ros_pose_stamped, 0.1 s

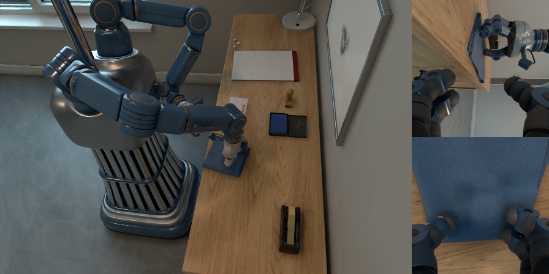R 533 -185 829, 1 4 -100, 26 96 4, 55, tips 0 -40 116, 15 38 117, -15 38 117. L 376 -59 837, 70 -69 -18, 10 -15 98, 55, tips 0 40 116, 15 -38 117, -15 -38 117. Camera 632 -872 1811, -17 60 -78, 98 17 -9
right_pose: {position: {x: 0.5326, y: -0.1854, z: 0.8288}, orientation: {x: 0.132, y: 0.991, z: 0.019, w: 0.001}}
right_gripper: {position: 0.0548}
right_thumb: {thumb_x: 0.0000, thumb_y: -0.0396, thumb_z: 0.1159}
right_index: {index_x: 0.0149, index_y: 0.0380, index_z: 0.1170}
right_middle: {middle_x: -0.0154, middle_y: 0.0377, middle_z: 0.1169}
left_pose: {position: {x: 0.3765, y: -0.0591, z: 0.8370}, orientation: {x: 0.713, y: 0.282, z: 0.258, w: 0.588}}
left_gripper: {position: 0.0548}
left_thumb: {thumb_x: 0.0000, thumb_y: 0.0396, thumb_z: 0.1159}
left_index: {index_x: 0.0151, index_y: -0.0379, index_z: 0.1172}
left_middle: {middle_x: -0.0153, middle_y: -0.0377, middle_z: 0.1175}

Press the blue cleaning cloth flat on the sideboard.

right_pose: {position: {x: 0.5330, y: -0.1854, z: 0.8264}, orientation: {x: 0.132, y: 0.991, z: 0.004, w: 0.000}}
right_thumb: {thumb_x: 0.0000, thumb_y: -0.0397, thumb_z: 0.1158}
right_index: {index_x: 0.0149, index_y: 0.0381, index_z: 0.1169}
right_middle: {middle_x: -0.0154, middle_y: 0.0379, middle_z: 0.1169}
left_pose: {position: {x: 0.3764, y: -0.0591, z: 0.8370}, orientation: {x: 0.713, y: 0.282, z: 0.257, w: 0.588}}
left_gripper: {position: 0.0547}
left_thumb: {thumb_x: 0.0000, thumb_y: 0.0397, thumb_z: 0.1159}
left_index: {index_x: 0.0151, index_y: -0.0377, index_z: 0.1171}
left_middle: {middle_x: -0.0153, middle_y: -0.0378, middle_z: 0.1174}
